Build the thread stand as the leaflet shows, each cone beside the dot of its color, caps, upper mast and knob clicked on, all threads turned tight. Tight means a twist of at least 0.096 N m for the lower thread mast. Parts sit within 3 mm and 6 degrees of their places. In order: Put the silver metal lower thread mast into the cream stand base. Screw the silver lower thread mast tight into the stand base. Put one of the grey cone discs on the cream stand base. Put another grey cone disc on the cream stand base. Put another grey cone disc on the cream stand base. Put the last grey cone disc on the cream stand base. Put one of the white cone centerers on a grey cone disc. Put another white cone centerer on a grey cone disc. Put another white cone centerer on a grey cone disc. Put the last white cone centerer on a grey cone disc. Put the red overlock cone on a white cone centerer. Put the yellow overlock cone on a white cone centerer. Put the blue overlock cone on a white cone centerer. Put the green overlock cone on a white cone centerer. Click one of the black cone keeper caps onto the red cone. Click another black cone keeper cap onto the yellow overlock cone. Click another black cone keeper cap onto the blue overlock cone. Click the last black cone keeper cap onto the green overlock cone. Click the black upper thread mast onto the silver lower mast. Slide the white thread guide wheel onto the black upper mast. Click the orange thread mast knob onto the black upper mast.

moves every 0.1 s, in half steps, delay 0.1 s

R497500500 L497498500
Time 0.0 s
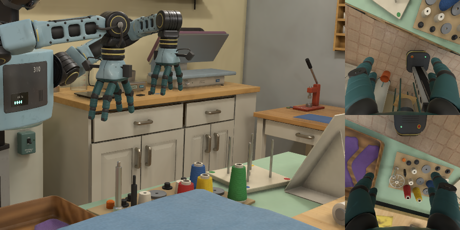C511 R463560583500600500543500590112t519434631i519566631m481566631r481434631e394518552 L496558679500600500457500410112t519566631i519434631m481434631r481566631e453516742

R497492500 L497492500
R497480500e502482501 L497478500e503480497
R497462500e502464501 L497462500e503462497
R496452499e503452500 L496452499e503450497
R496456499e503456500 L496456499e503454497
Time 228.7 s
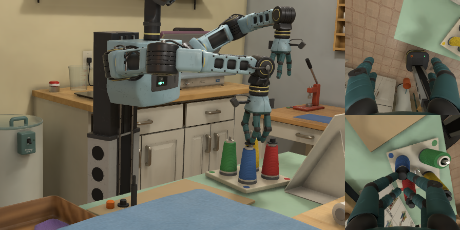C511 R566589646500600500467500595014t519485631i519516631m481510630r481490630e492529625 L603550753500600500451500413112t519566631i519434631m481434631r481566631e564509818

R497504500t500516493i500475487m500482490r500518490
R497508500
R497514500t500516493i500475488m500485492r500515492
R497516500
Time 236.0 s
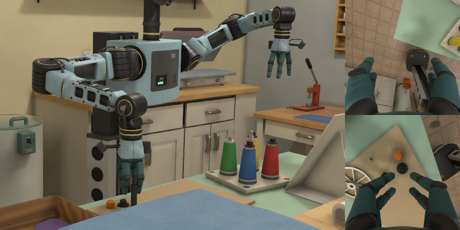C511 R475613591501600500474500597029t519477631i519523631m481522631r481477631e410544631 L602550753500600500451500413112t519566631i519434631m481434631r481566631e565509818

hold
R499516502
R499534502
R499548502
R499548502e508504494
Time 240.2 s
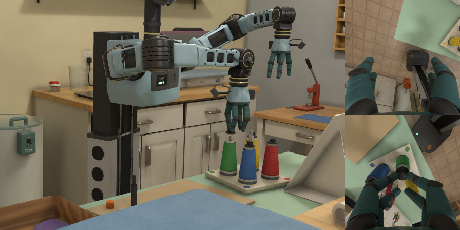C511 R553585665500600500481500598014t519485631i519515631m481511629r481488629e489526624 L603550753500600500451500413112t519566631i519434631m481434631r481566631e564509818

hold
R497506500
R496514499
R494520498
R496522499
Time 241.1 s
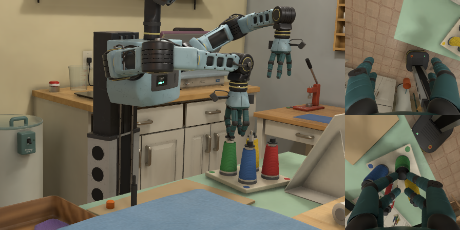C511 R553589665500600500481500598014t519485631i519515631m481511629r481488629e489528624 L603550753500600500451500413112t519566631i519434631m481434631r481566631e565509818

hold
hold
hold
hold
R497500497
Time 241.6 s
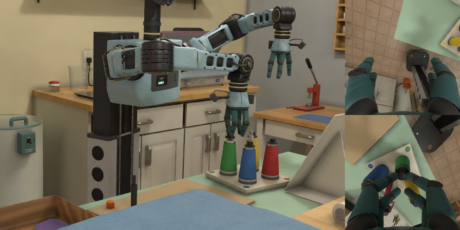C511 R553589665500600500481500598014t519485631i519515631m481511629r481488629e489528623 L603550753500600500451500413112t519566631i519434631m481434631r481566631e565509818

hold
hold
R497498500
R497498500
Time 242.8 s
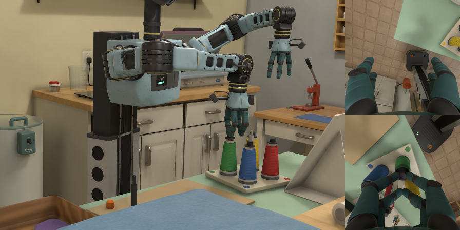C511 R553590665500600500481500598011t519487630i519514631m481505628r481494628e489528623 L603550753500600500451500413112t519566631i519434631m481434631r481566631e565509818

R497516500
R497518500
hold
hold
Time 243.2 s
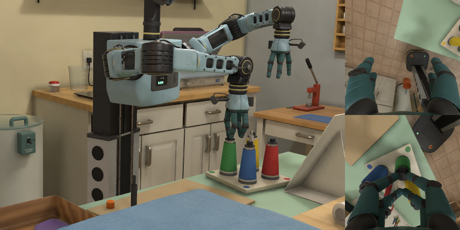C511 R553591665500600500481500598011t519487630i519514631m481505628r481494628e489529623 L602550753500600500451500413112t519566631i519434631m481434631r481566631e565509818

R497504497
R497496497500500500500
R497494497
hold
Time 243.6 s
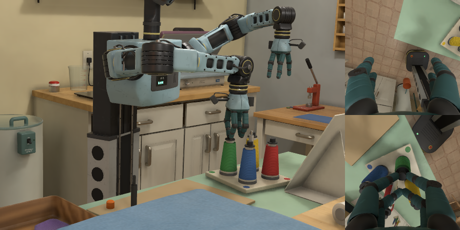C511 R553591665500600500481500598011t519486630i519514631m481505628r481494628e489529623 L603550753500600500451500413112t519566631i519434631m481434631r481566631e565509818

R496496499
hold
hold
R497496500
R497494500
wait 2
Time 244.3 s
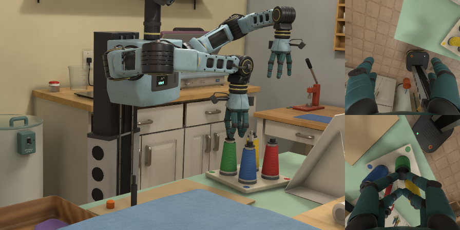C511 R553590665500600500481500598012t519486630i519514631m481505628r481494628e489529623 L603550753500600500451500413112t519566631i519434631m481434631r481566631e564509818

R497500500
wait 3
Rt500514494i500476489m500487493r500513493
Rt500507498i500489496m500494497r500506497
Rt500499500i500501500m500501500r500499500
Rt500498500i500503500m500503500r500497500
Rt500496500i500504500m500505500r500495500
Rt500491499i500508499m500512501r500488501
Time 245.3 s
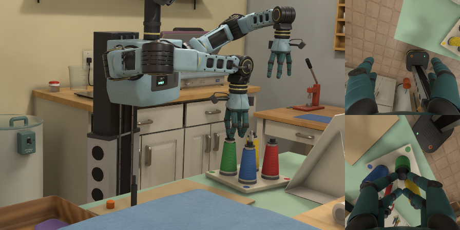C511 R553590665500600500481500598017t519484631i519517632m481508628r481492628e489529623 L603550753500600500451500413112t519566631i519434631m481434631r481566631e564509818

Rt500492500m500513502r500488502
Rt500496500i500504499m500510502r500490502
R497498500i500501500m500506502r500494502
R494478498m500504501
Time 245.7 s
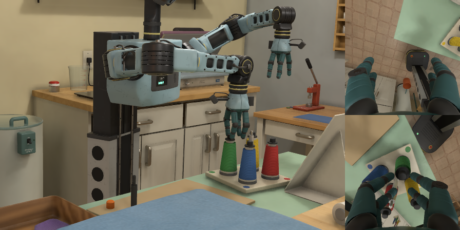C511 R553590665500600500481500598031t519476631i519523631m481520630r481480630e489529623 L603550753500600500451500413112t519566631i519434631m481434631r481566631e564509818

R491450492r500498501
R467442462500498500500
R434452423500494500500r500499500
R402478386500492500500e372504450
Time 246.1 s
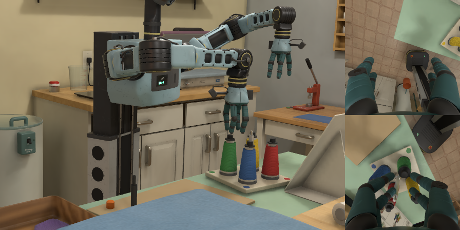C511 R551584663500600500481500598030t519477631i519523631m481523631r481478631e487527623 L603550753500600500451500413112t519566631i519434631m481434631r481566631e564509818

R383500362500490500500
R374514355500490503500
R371520352500490503500
R371524352499490504500
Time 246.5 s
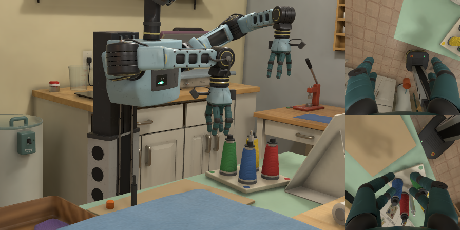C511 R537583645501600500476500597030t519477631i519523631m481523631r481477631e465529615 L603550753500600500451500413112t519566631i519434631m481434631r481566631e564509818

R371524352499488502500
R370524354497488503500
R368524352497488503500
R370524351497490503500
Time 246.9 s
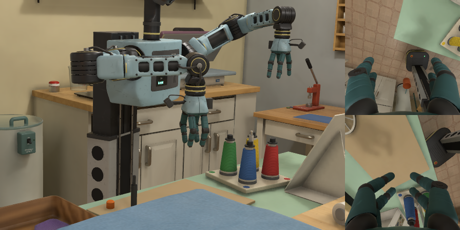C511 R515587619501600501470500595030t519477631i519523631m481523631r481477631e441536615 L603550753500600500451500413112t519566631i519434631m481434631r481566631e565509818

R370524351499490502500
R371524352499490502500
R373524356499490502500e443518530
R390526379497492503500e462514523
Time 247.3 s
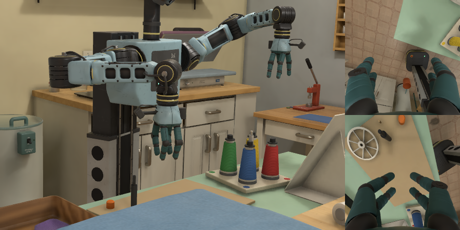C511 R496591596501600501465499594030t519477631i519523631m481523631r481477631e424539621 L602550753500600500451500413112t519566631i519434631m481434631r481566631e565509818

R416532408497494503500e479512516
R446526444
R470518470
hold
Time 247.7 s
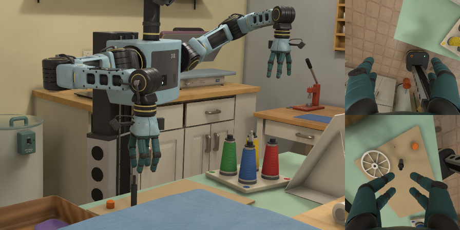C511 R483595582500600501462499592030t519477631i519523631m481523631r481477631e419541623 L602550753500600500451500413112t519566631i519434631m481434631r481566631e565509818

R494502498497498500500
hold
hold
R500514503
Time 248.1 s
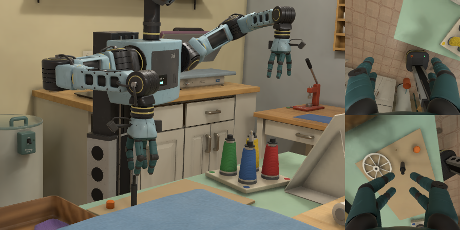C511 R482596581500600500461500592030t519477631i519523631m481523631r481477631e419542624 L602550753500600500451500413112t519566631i519434631m481434631r481566631e565509818

R500532503
R500546503
R500554503
R499552502
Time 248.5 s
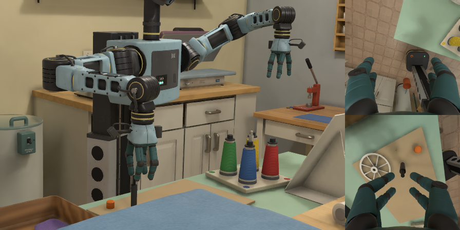C511 R483601581500600500461500592030t519477631i519523631m481523631r481477631e419542624 L602550753500600500451500413112t519566631i519434631m481434631r481566631e565509818

R497548503
R497532503
R497518503
hold
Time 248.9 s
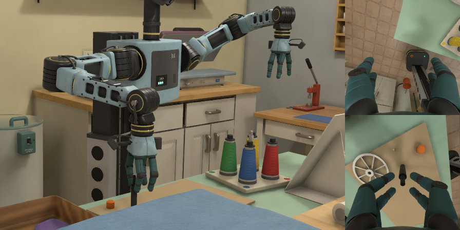C511 R482608581500600500461500592030t519477631i519523631m481523631r481477631e420542623 L602550753500600500451500413112t519566631i519434631m481434631r481566631e565509818

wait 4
R500498503
hold
hold
R500498503t500504500i500495500m500496500r500505500
hold
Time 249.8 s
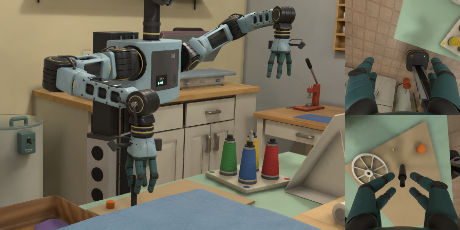C511 R483608581500600500461500592030t519477631i519523631m481523631r481477631e419542623 L602550753500600500451500413112t519566631i519434631m481434631r481566631e565509818

Rt500504500i500495500r500505500
Rt500504500i500495500m500496500r500505500
Rt500504500i500495500m500496500r500505500
Rt500504500i500495500r500505500
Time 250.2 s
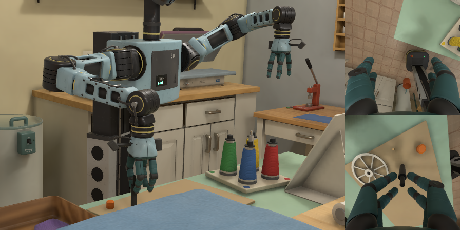C511 R483608581500600500461500592020t519482631i519517631m481519631r481483631e420542623 L602550753500600500451500413112t519566631i519434631m481434631r481566631e565509818

Rt500504500i500495500m500496500r500505500
Rt500499500i500500501r500505500
Ri500501500m500496501r500503500
Ri500500499m500496500
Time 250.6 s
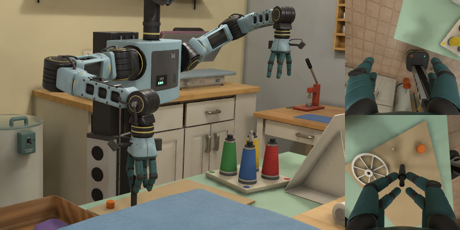C511 R483608581500600500461500592015t519484631i519515632m481514631r481489631e420542623 L602550753500600500451500413112t519566631i519434631m481434631r481566631e565509818

Ri500498499m500498500
Rt500504499i500492498m500497498r500505498
Rt500505499i500491498m500496498r500506498
hold
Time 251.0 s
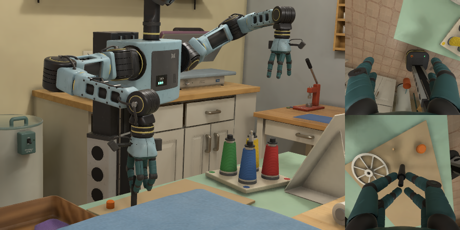C511 R483608581500600500461500592013t519484631i519513631m481510630r481492630e420542623 L602550753500600500451500413112t519566631i519434631m481434631r481566631e565509818

hold
Rr500502499
R499484502
R499462502
R510432513
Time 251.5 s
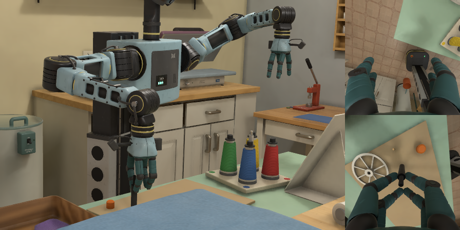C511 R483608581500600500461500592012t519484631i519512631m481509629r481495629e420542623 L602550753500600500451500413112t519566631i519434631m481434631r481566631e565509818

R528406529
R556400558
R585412582
R608430604
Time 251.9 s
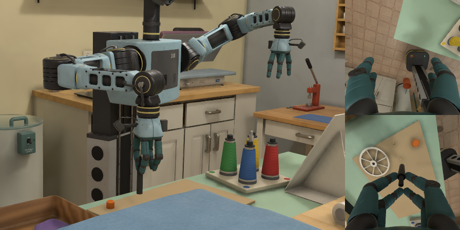C511 R488594586500600499461501592012t519484631i519512631m481509629r481495629e420541623 L602550753500600500451500413112t519566631i519434631m481434631r481566631e565509818

R622444616
R627450623
R627454625e604468467
R629454627e614460470
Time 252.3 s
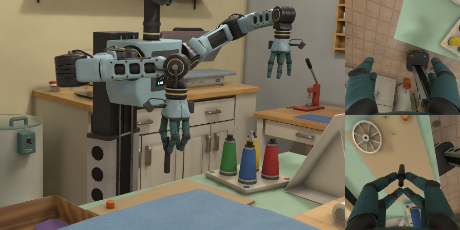C511 R506585602500600499461501592012t519484631i519512631m481509629r481495629e429538618 L603550753500600500451500413112t519566631i519434631m481434631r481566631e565509818

R629454627e629454478
R629454627e637454487
R629454627e640454498
R629454627e647454512
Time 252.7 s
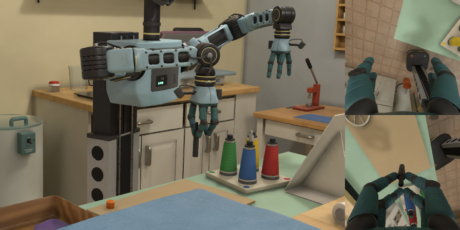C511 R526578621499600499461500592012t519484631i519512631m481509629r481495629e448532614 L603550753500600500451500413112t519566631i519434631m481434631r481566631e565509818

R629454627e651456525
R627456628e652462540
R627456628e648462554
R626456627e648466570
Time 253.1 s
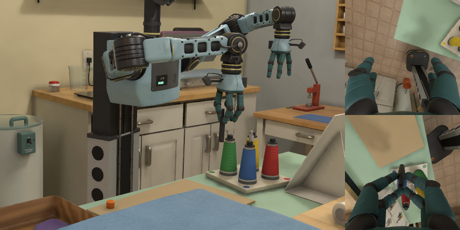C511 R546571640499600499461500592012t519484631i519512631m481509629r481495629e471525617 L603550753500600500451500413112t519566631i519434631m481434631r481566631e565509818

R624456623e639468583
R607468609e619478582
R582486585
R553500558
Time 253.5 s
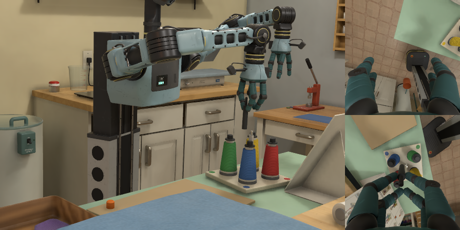C511 R565565658498600500461500592012t519484631i519512631m481509629r481495629e493520628 L603550753500600500451500413112t519566631i519434631m481434631r481566631e564509818

hold
hold
hold
hold
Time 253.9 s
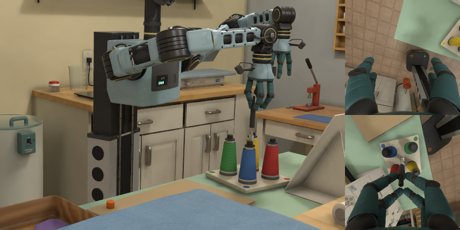C511 R570566663499600500461500592012t519484631i519512631m481509629r481495629e500520634 L603550753500600500451500413112t519566631i519434631m481434631r481566631e564509818

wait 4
R497500497
hold
hold
R496506499
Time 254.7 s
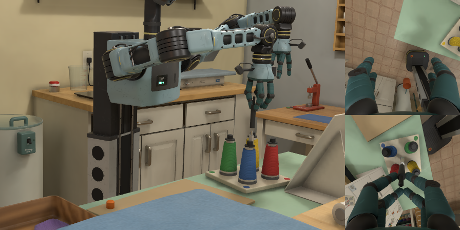C511 R570566663500600500461500592012t519484631i519512631m481509629r481495629e500520634 L603550753500600500451500413112t519566631i519434631m481434631r481566631e564509818

R493514499
R493520499
R496520499
R496514499
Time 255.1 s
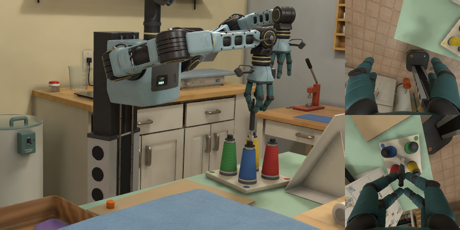C511 R570568663500600500461500592012t519484631i519512631m481509629r481495629e499520633 L603550753500600500451500413112t519566631i519434631m481434631r481566631e564509818

hold
hold
hold
R497500500
hold
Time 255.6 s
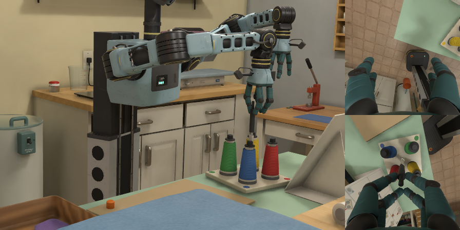C511 R569570663500600500461500592012t519484631i519512631m481509629r481495629e499521633 L603550753500600500451500413112t519566631i519434631m481434631r481566631e564509818

Rt500506498i500490496m500495498r500504498
Rt500512495i500481490m500486493r500514493
Rt500519491i500471483m500477487r500523486
Rt500520490i500470481m500476485r500524484
hold
R497504500
R497512500t500519491
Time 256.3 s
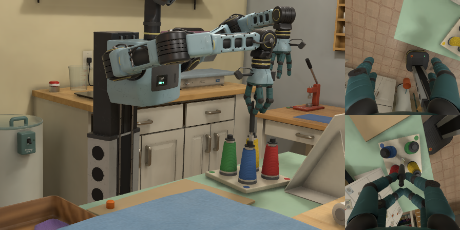C511 R570570663500600500461500592009t519486630i519511631m481507629r481497628e499521633 L603550753500600500451500413112t519566631i519434631m481434631r481566631e564509818

R496518499
R497520497
R497520497
R497518500
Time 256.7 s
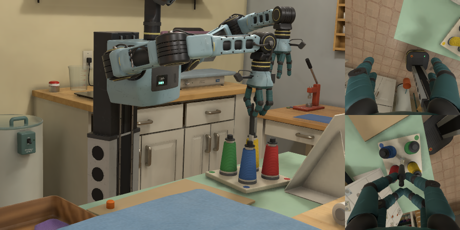C511 R569572663500600500461500592009t519486630i519511631m481507629r481497628e499522632 L603550753500600500451500413112t519566631i519434631m481434631r481566631e564509818

R497518500498500499500
hold
R498510496
R498502496
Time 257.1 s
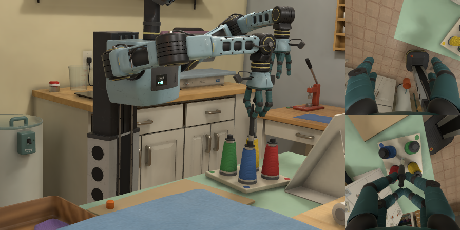C511 R569573663500600499461501592009t519486630i519511630m481507629r481497628e500523633 L602550753500600500451500413112t519566631i519434631m481434631r481566631e565509818

R497496497
R497492497
hold
R496492499
